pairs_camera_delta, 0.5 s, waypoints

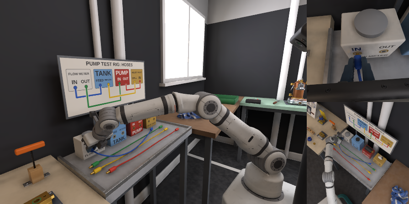R -280 210 660, -52 66 54, 59 -17 79, 15. Camera 391, -2 -98 -20

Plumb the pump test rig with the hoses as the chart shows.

position x=-12 y=-2 z=+8 grip=-15
